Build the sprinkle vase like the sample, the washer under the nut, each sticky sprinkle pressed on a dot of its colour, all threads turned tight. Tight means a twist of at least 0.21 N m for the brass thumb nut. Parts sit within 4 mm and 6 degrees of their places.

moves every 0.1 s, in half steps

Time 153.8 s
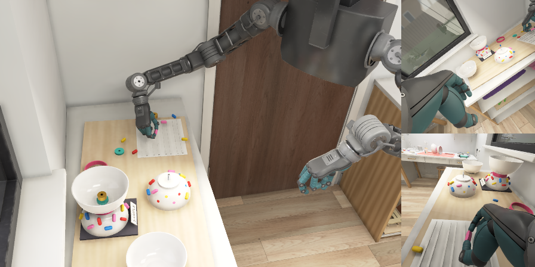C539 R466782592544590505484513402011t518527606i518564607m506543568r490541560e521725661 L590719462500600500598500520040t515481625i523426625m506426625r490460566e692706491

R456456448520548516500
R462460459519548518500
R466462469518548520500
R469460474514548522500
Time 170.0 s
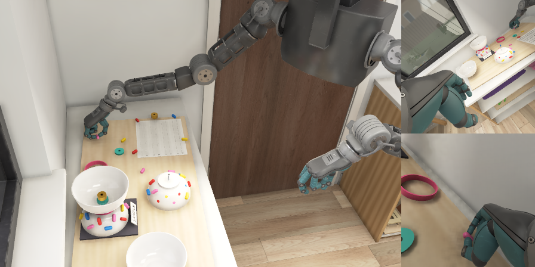C539 R406791592500600500411500455001t517534606i518556608m507544568r490541560e512722624 L590719462500600500598500520040t515481625i523426625m506426625r490460566e692706491

hold
Rt500501500m500500501r500500502
R501502498m500500502
hold
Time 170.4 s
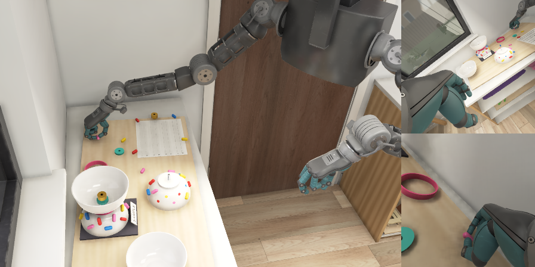C539 R406791592500600500411500455001t517534607i518556608m507544570r490541562e511722624 L590719462500600500598500520040t515481625i523426625m506426625r490460566e692706491

R500506500r500500501
R502510501
R502512501i500499499m500500501
R500512500
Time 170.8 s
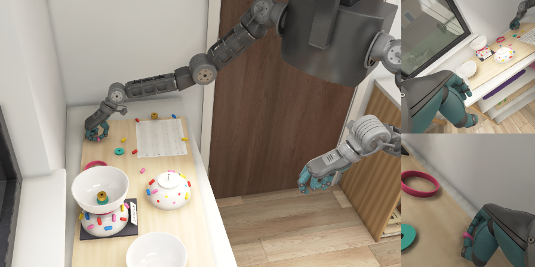C539 R406794592500600500411500455001t517534607i518557608m507544571r490541563e511722623 L590719462500600500598500520040t515481625i523426625m506426625r490460566e692706491

R497510501
R497506501t500503498i500498499
R500504500i500497499m500500499r500500499
Rt500504498m500500498r500500498
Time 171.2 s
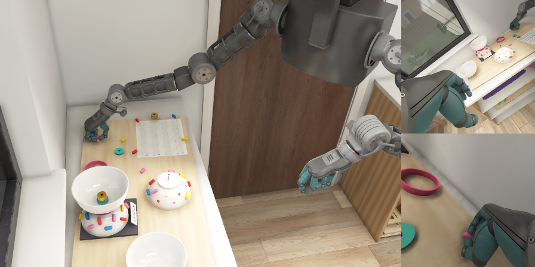C539 R406795592500600500411500455001t517534606i518557608m507544571r490541563e510721623 L590719462500600500598500520040t515481625i523426625m506426625r490460566e692706491

Ri501496499m500500497r500500497
Rt501503499
Rt500502500i500498499r500500499
Rt500501500i500500499m500500501r500500501
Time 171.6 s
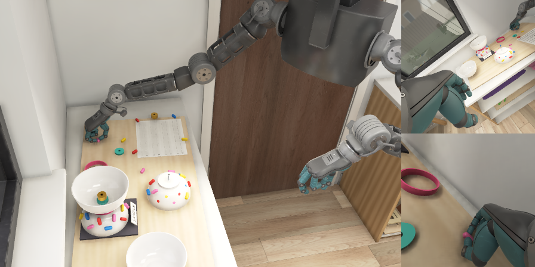C539 R406795592500600500411500455001t517534607i518556608m507544568r490541560e510721623 L590719462500600500598500520040t515481625i523426625m506426625r490460566e692706491

Rt500499500i500502500
Rt500496500i500504500
Rt500493500i499508500m500500501r500500501
Rt500493501i499508500m500500503r500500503
